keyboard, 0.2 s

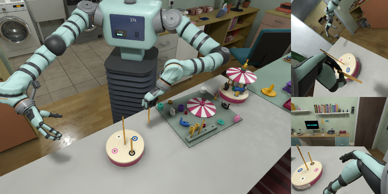R -312 510 421, 68 70 23, 30 2 -95, 81, tips 13 -10 103, 18 89 104, 3 90 105. L 29 544 553, -5 100 -6, 82 7 57, 0, tips 15 -30 91, 16 -44 92, 5 -37 55. Base. Camera 711, 2 65 76, 100 -2 0

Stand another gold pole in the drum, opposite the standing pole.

L> a43 s18 k1 q1
